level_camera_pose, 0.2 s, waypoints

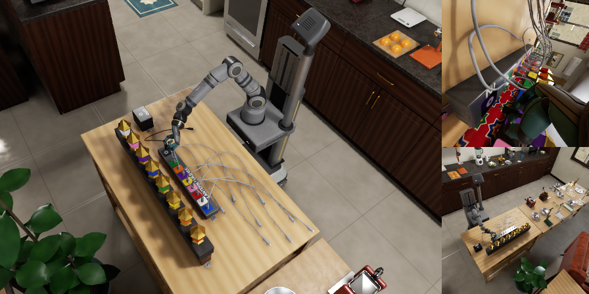R -198 1359 1004, -76 48 -43, 50 0 -87, 4, tips 14 26 90, 15 46 92, 6 38 53. Base. Camera 1444, 4 80 60, 100 -5 0
R451840501424548457550500413004t500500500i500500500m500500500 B500500500

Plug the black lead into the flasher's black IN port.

R451841501425551457550500413000t500506497i502493497
